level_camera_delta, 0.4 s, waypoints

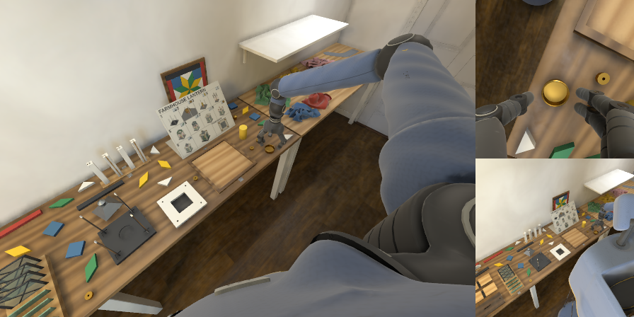R 188 835 794, 0 100 0, -90 0 43, 75, tips 0 -49 177, 15 48 178, -15 48 178. Base. Camera 887, 0 77 64, 100 0 0

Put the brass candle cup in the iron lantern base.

R500522499500500500501t500500500i500500500m500500500 B500500500
